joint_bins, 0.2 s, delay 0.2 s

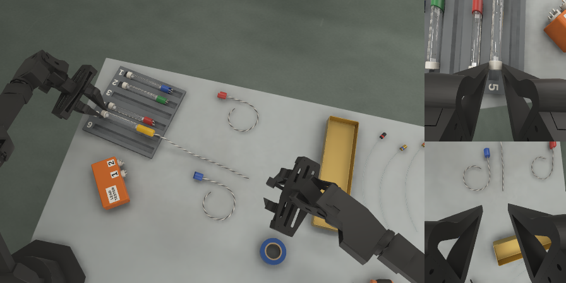R joints 57 18 81 -1 56 159, 348 -23 986, 24 35 -91, 96 -23 16, 36. L joints -9 32 84 30 78 58, 510 443 867, -11 -51 -85, -98 22 -1, 17. Camera 130 64 1785, 36 7 -93, 19 -98 0

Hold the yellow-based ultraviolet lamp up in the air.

128 128 128 128 128 128 140 128 130 128 126 124 127 27
